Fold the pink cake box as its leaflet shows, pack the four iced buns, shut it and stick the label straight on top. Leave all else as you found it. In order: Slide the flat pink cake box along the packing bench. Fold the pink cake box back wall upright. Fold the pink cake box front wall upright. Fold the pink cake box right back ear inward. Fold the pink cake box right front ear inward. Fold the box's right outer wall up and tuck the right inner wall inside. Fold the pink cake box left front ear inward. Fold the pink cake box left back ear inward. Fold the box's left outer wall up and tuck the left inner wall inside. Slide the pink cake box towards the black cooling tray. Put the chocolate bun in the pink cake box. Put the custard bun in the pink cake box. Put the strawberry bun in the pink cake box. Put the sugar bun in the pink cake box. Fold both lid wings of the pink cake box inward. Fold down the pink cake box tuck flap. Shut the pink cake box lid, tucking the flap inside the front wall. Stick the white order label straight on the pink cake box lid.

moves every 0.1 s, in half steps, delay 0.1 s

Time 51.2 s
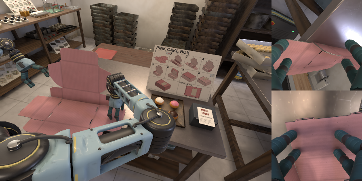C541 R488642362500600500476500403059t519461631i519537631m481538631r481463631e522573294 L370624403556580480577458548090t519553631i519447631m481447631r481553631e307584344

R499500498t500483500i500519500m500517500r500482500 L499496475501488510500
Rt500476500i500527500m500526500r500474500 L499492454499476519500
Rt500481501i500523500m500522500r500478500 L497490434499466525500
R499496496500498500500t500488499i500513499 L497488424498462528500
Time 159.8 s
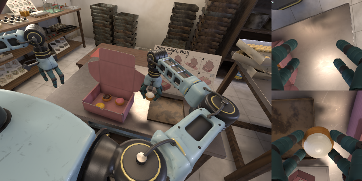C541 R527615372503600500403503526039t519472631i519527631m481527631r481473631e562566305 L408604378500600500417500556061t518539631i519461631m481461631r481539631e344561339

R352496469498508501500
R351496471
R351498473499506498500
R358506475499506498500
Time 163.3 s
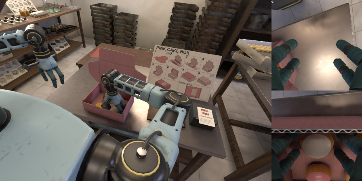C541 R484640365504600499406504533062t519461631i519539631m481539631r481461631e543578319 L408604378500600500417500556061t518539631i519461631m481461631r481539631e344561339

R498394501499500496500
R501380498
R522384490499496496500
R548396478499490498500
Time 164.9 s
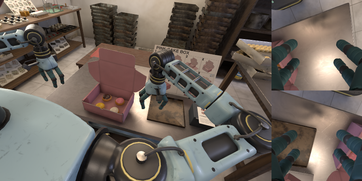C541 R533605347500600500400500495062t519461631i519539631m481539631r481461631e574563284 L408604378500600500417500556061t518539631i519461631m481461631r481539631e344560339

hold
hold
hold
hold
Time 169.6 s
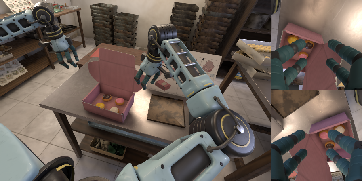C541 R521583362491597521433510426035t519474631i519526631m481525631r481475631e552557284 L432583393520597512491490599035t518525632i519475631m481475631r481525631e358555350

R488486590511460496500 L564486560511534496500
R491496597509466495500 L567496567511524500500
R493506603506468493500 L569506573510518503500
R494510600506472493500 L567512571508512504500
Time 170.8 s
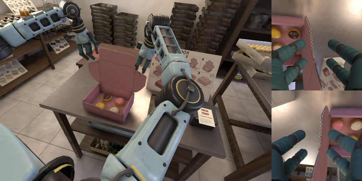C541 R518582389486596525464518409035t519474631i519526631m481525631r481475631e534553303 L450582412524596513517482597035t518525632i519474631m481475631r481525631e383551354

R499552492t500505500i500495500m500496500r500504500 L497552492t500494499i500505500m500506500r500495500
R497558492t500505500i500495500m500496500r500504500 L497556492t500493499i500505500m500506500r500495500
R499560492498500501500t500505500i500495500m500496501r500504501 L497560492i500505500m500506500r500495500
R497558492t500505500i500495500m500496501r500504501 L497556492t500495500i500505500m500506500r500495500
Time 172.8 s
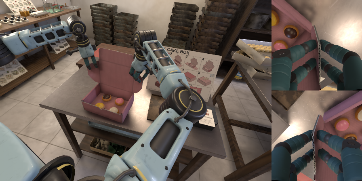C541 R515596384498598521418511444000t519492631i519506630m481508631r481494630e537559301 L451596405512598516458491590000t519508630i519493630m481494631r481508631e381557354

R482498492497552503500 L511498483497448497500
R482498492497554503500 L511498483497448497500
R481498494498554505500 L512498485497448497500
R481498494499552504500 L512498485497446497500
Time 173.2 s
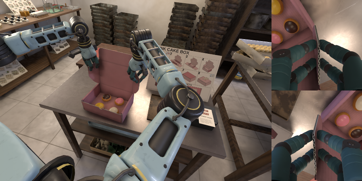C541 R512596383502598519406508468000t519492631i519506630m481508631r481494630e536559302 L452596403509598517435493575000t519508630i519493630m481494631r481508631e383556354

R481498494499552504500 L512498485497446497500
R483498494499550504500 L512498487496448495500
R486498497499536504500 L509498490499462496500
R490498497 L506498493
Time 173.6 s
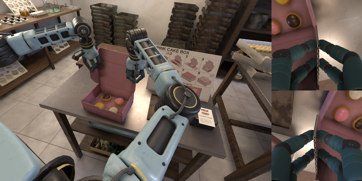C541 R510596382505598517400506495000t519492631i519506630m481508631r481494630e534559303 L454596401505598517416495554000t519508630i519493630m481494632r481508631e386556354

R495498498501510502500
hold
hold
R499498496500500500500
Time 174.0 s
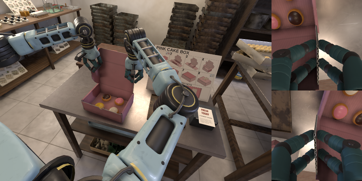C541 R509596382505598517400505505000t519492631i519506630m481508631r481493630e534559303 L455596401505598517411496546000t519508630i519493630m481494631r481508631e386556354

R497498497500502500500 L499498496500498500500
R493498498501514502500 L504498494499484498500
R489498500501530502500 L508498493499468496500
R485498501501544504500 L512500491498456494500
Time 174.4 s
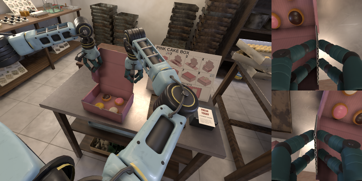C541 R509596382506598516400504508000t519492631i519506630m481508631r481493630e533559303 L455596401504598517410497542000t519508630i519493630m481494631r481508631e387556354

R484498502501550504500 L513500489500452494500e514498497
R483498500504552505500 L503504478506466483500e467506502
R482500498507550506500 L491510465515482471500
R483504483517534511500 L481516454522498460500
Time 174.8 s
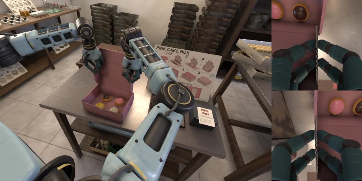C541 R507596383508598516406502533000t519492631i519507630m481508631r481494630e531559305 L457596399505598519402501522000t518507630i519493630m481494632r481508631e388556354

R484508468529518515500 L475522449524506455500
R487514454540502517500 L476526447526510454500
R489518447545494520500 L479532448526512454500
R490524444546490521500 L480536450527514456500
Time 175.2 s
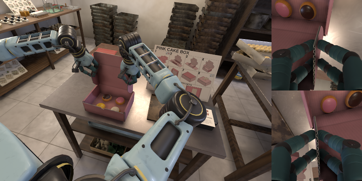C541 R504598378502594534410487541000t519492631i519507631m481508631r481494630e542564296 L454599391531589534406522526000t518507630i519493630m481493632r481507630e364563352

R489526447546488521500m500486493r500508497 L479542454525518457500m500516492r500490496
R488530449545486520500 L480546456525520459500
R487534452545484520500 L481550460526522461500
R488536455547480517500 L482554462527524463500i500512494r500493497
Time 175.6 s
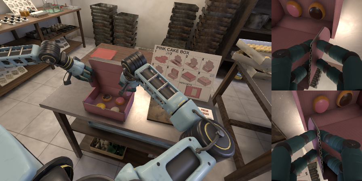C541 R502601372492584554409471531000t518492631i519507631m481508631r481494630e551569284 L452603386550576541415536537000t518506630i519492631m481492632r481505629e352568347

R489540457546478515500 L483556466529526464500
R490542461545474513500 L485558469530530466500
R491544463545472511500i500487493r500506498 L486560473531532467500m500519490r500495499e445538443
R492546467544470510500e519512412 L487562477530532470500e457544446
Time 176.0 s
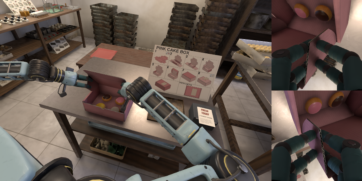C541 R501607366479567571409459512000t518492631i519508631m481509631r481495629e557575268 L449609381569557545428543555000t518506629i519491631m481490633r481504628e339573337

R492548471543470508500 L491562480529532474500e468546452
R493550475543468506500 L493548486521526482500e481536464
R494550479537468503500i500487494r500504500e498524448 L497534491512518487500e489520481
R496540482527476503500e495524463 Lt501493498i500515493m500524489r500494500
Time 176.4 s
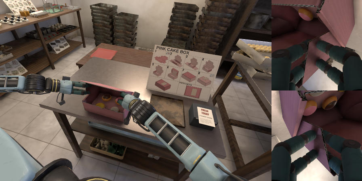C541 R500614362466548581411457488000t518492631i519509632m481512632r481495628e559577255 L448615378580542543441541570002t517507630i519489632m481487633r481506629e333580330

R497524491516484503500e497516480
hold
Ri500483491m500478490
hold
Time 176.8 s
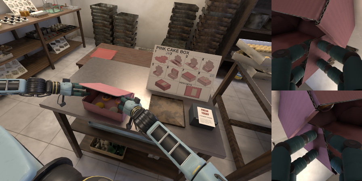C541 R499617361461541583411459478002t518493631i519511632m481515633r481494629e559581250 L448617379581539543443540572002t517509631i519490632m481487633r481507629e333582328

hold
hold
R496498501496498508500t500504499i500491497m500488496r500502500 L503494497489502498500t501495499i500507497m500513496r500497500
R498492505491500510500t500499500i500500501m500501500r500499500 L504486501483500500500t499500500i500501500m500500499r500500499
R499484509485504512500t500498500i500502500m500502500r500498500 L506480504477498502500t500502500i500498500m500498500r500502500e506480517
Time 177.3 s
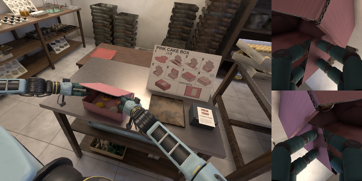C541 R499616361461541583411459479003t518492631i519511633m481516633r481494629e559581250 L448617379581540543442541571003t517509631i519490632m481486634r481507630e333582328

R498478505484504510500t500496500i500504499m500503499r500495500 L504474501477498502500t500504499i500496499m500496499r500505500e505484513
R491468482t500489500i500510498m500507498r500487501 L497468480t501510499i500489499m500491498r500512501e493486498
R486460456495498504500t500474500i500521498m500518497r500472502 L486458456494502500500t501522499i500480499m500482497r500525501e477476485
R500460442500492494500t501462498i500529499m500527498r500466502 L474452446502508506500t502522499i500484499m500486498
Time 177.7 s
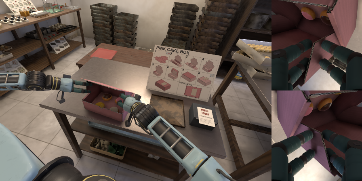C541 R499612360461545580413453484027t518479631i519522632m481525632r481481630e560577250 L448612377580545539441547566026t517522631i519479631m481477632r481520630e332579329

R521468446500484483500t501458497i500534499m500532498r500462501 L462448454509512514500m500493499r500511500
R547480459498476471500t500469499i500533499m500532499r500464500 L453446477513518523500t501501500i500497500r500502500
R567488473497472463500t500485501i500525499 L450446497515524531500t500496501
R577492484496470459500t500494501i500514499 L448444508517528534500t500495501
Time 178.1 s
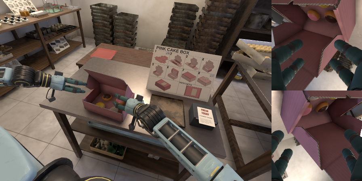C541 R504609352459551576410464476108t519436630i519560632m481562631r481439632e561569243 L441604372578551536442538572047t519533630i519470631m481469631r481531631e327570326

R579494490498468458500t500498501 L450444508517530536500
R574494499498468458500 L455440506518530538500
R569496509499466458500 L465440502520530537500
R563500526501466457500 L478440497524528536500
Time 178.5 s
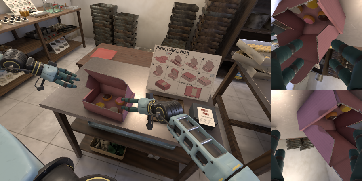C541 R514608352459560569409481463112t519434631i519566631m481566631r481434631e562566241 L435597373573561531447522582044t519530631i519470631m481469631r481530631e325566324

R560506542504466458500 L492442495528528535500
R555508559504466458500 L503442490531526531500
R551510569506468459500e496516576 L515442488534526530500
R547510576506468459500 L524442483534524530500
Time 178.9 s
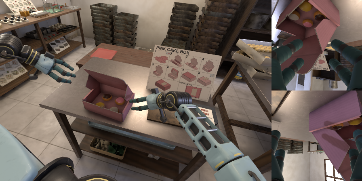C541 R525610360462568562417504445112t519434631i519566631m481566631r481434631e562569250 L434587372565570530459499591044t519530631i519470631m481469631r481530631e328564328

R544510580508468459500 L531442480536524527500
R540510581508466457500 L535442479536524527500
R537512582508468457500 L536442481536524527500e555478552
R529512585512468457500 L537444480536524527500
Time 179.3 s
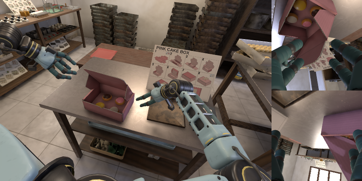C541 R532612372466574558431522431112t519434631i519566631m481566631r481434631e559571264 L439579370558573536473476593044t519530631i519470631m481469631r481530631e335562336

R520512589515470458500 L539448479534526528500
R508510593520470461500 L544454482534526528500
R498510594524470461500 L551458483534526528500
R491510597527470463500 L571466489534524528500
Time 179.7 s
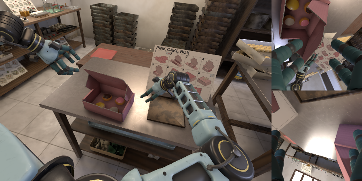C541 R534613384470576558448538424112t519434631i519566631m481566631r481434631e556572274 L444572368553574541489459590044t519530631i519470631m481469631r481530631e342559342

R484510597525472463500 L591474492534524528500
R467512591521480469500 L609484494531524527500
R449514582513488478500 L616492498531524527500
R423518569504500492500 L619498499529522526500e631466527
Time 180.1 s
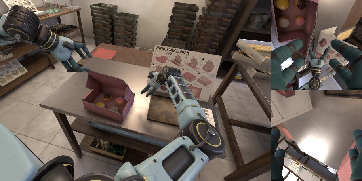C541 R530616401474573563468555423112t519434631i519566631m481566631r481434631e546574289 L460568367547575547510443581044t519530631i519470631m481469631r481530631e363553351

R402520557494510502500 L613500499528522524500e623466515
R388522549489518510500 L583502500521516518500
R383522547486522514500 L548500497
R380522546484522514500
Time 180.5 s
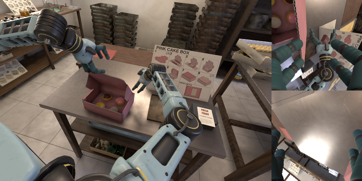C541 R515619409476575561462550423112t519434631i519566631m481566631r481434631e537574299 L475569368543574552524435572044t519530631i519470631m481469631r481530631e379549353

R385520542484520514500
R413514530489516510500
R448508515
hold
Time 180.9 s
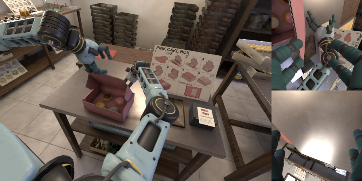C541 R502622415476578558452542423112t519434631i519566631m481566631r481434631e527574306 L475569368543573552525435571044t519530631i519470631m481469631r481530631e380548353

hold
R499498496500500500500
hold
hold
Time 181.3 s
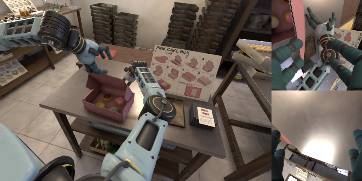C541 R500622415477578558451542424112t519434631i519566631m481566631r481434631e525574307 L476569368543573552525434571044t519530631i519470631m481469631r481530631e380548353

R484498491500502500500 L494516489508500497500t500495500i500505500m500505500r500496500
R471498485500504500500 L491534480515502495500
R466498478 L491548480517504494500t500495500i500505500m500505500r500496500
R474498475 L493554488515504495500t500495500i500505500m500505500r500496500
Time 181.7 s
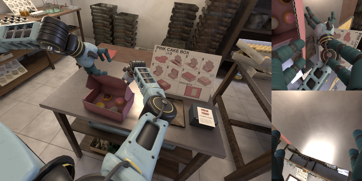C541 R498622414477578558450542424112t519434631i519566631m481566631r481434631e525574307 L475571367544570555524431569036t519526631i519474631m481473631r481527631e379549353

R484498480 L499552503511502496500t500495500i500505500m500505500r500496500
L503550514t500495500i500505500m500505500r500496500
R497500492 L505534513t500495500i500505500m500505500r500496500
Lt500495500i500505500m500505500r500496500
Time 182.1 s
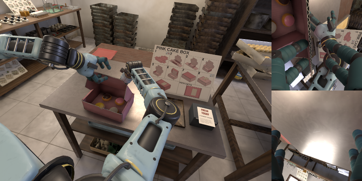C541 R495622412478578558450542424112t519434631i519565631m481566631r481434631e528574305 L475579367547566559523427564024t519520631i519479631m481479631r481523631e376554354

Lt500495500i500505500m500505500r500496500
Lt500495500i500505500m500505500r500496500
L499500498t500495500i500505500m500505500r500496500
Ri500502500 Lt500495500i500505500m500505500r500496500
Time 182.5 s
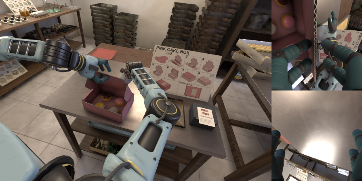C541 R495622412478578558450542424112t519434631i519565631m481566631r481434631e528574305 L475581368547566559523427564013t519514631i519485631m481484631r481518631e376555354

Lt500495500i500505500m500505500r500496500
Lt500495500i500505500m500505500r500496501
Lt500495500i500506500m500505500r500496501
Lt500496500i500506500m500505500r500496500
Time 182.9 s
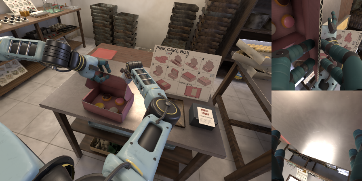C541 R495622412477578558450542424112t519434631i519567631m481566631r481434631e528574305 L475581368547566559523427564001t519507631i519490632m481491631r481513631e376555354

Ri500500499 Lt499500500i500500499m500505500r500494500
L499500496502500499500t500500499i500500499r500494500
Ri500500499 L497508491513500495500t500500499m500500499r500497500
L493518481526500490500t500487494i500520491m500517491r500485492
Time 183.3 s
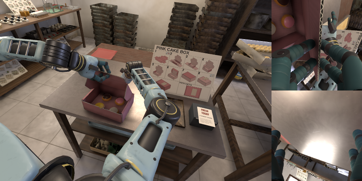C541 R495622412477578558450542424112t519434631i519565631m481566631r481434631e528574305 L475581368547565560523426563002t519508631i519490632m481493632r481510632e376555354

L489530470538500486500t500477487i500534479m500531479r500470480
Ri500501500 L486540461541500485500t500471480i500541467m500539467r500461467
Re496502501 L482552451541500485500i500539468m500537469r500461468e504534501
Ri500502500 L484562440539502484500i500539469e530472500
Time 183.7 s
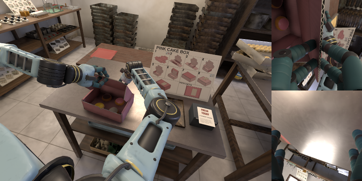C541 R495622411477578558450542424112t519434631i519565631m481566631r481434631e528574305 L473585364550551570518415549000t519506631i519494630m481496630r481508631e375558354

L485572435535502485500t500472481i500538469m500536470e577380489
L482578440532500488500e629324468
L478580453526500490500e658334444
L476580462521498494500e663388434
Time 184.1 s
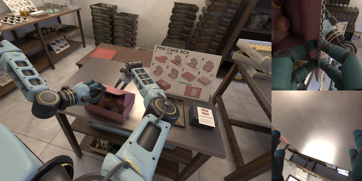C541 R495622412477578558450542424112t519434631i519566631m481566631r481434631e528574305 L472595354555533577511406532000t519506631i519494630m481496630r481508631e384547353

Ri500500499 L476580468518498496500e651448436
Ri500500499 L480584473513498495500e639498443
L483588476511498496500e621532453
Ri500504499 L488580479509498497500e602548458
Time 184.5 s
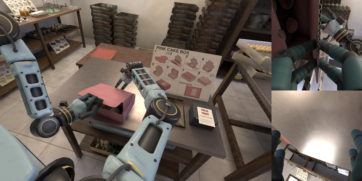C541 R496622411477578558450542424112t519434631i519563632m481566631r481434631e528574305 L469608349555523580508403522000t519506631i519494630m481495630r481507630e408535344

Ri500505498 L495528491508498497500r500464470e554514472
Ri500506498 L501470508505498496500e503468484
Ri500506497 L508422527503498497500e461428493
L513402542503498497500e440412494
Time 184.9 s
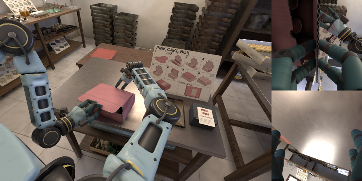C541 R496622412477578558450542424112t519434631i519563632m481566631r481434631e527574305 L468612348556519581507402518000t519506630i519494630m481495630r481507630e419538339

Ri500507497 L519398557
Ri500508497 L521406565
Ri500510496 L519436559
Ri500512496 L516470545
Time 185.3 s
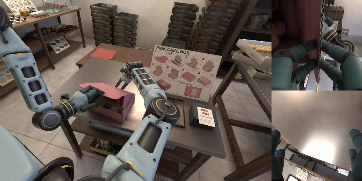C541 R496622412477578558450542424111t519434631i519561633m481566631r481434631e527574305 L471597355555518581506402517000t519506630i519494630m481496629r481508630e410524338

Ri500513495 L511502530m500535472r500462469
Ri500515494 L506520521
Ri500518492m500503499 L503530514t500471481i500538469m500536471r500462470
Ri500520491m500504499 L502534512e523526504
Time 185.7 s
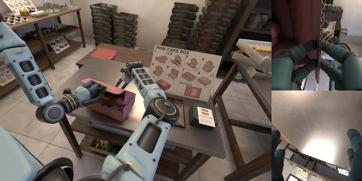C541 R496622412478577559450543425107t519434631i519557634m481563632r481434631e527574306 L472596359556517581506402516000t519507631i519495630m481496629r481508630e407523338

Ri500522490 L502536512500498500500e525526504
Ri500524489m500506498 L502534510e524524502
Ri500524488 L503526508m500539467r500465472
Ri500523488 L502518506i500539467m500541466r500467474
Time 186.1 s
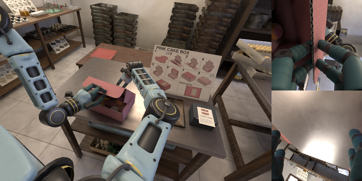C541 R496622412477578559450543425112t519434631i519562633m481566631r481434631e527574306 L472600359555516582507401515000t518507630i519494631m481492632r481504628e410525338

Ri500520489m500499500 Li500540466m500542465r500470476
Ri500520489
hold
hold
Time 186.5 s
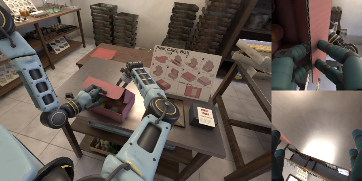C541 R496622412478578559450543425112t519434631i519565631m481566631r481434631e527574306 L472601359555515582507401514000t518507630i519494631m481491632r481503628e412527338

Ri500520489 L501510504493500498500t500485493i500523486m500525486r500483490
L501514502489500500500t500501500i500500499m500499500r500499500
L501520502485496501500t500502500i500498500m500498500r500502500
L502522499482494504500t500504500i500496499m500497499r500504500
L502524499479490508500t500510501i500489499m500492499r500512501
